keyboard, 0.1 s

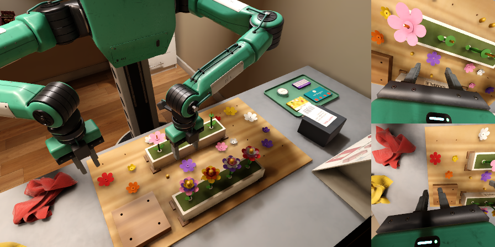R -275 506 369, 0 100 0, 79 0 61, 25. L -26 606 493, -1 100 1, 80 0 60, 65. Base. Camera 709, -3 70 71, 100 5 0

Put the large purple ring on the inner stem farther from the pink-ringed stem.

L> f10
